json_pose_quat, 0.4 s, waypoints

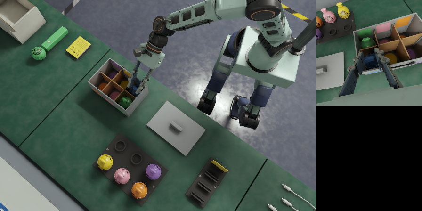R 368 -487 101, 66 -22 -72, -31 -95 0, 34. Base. Camera 723 -253 1083, -30 -11 -95, -34 94 0
{"arm": {"position": [0.368, -0.487, 0.101], "rotation": [0.061, 0.915, -0.147, 0.372], "gripper": 0.034}, "base": [0.000, 0.000, 0.000]}

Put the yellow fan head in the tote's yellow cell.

{"arm": {"position": [0.433, -0.487, 0.134], "rotation": [0.059, 0.915, -0.142, 0.373]}}
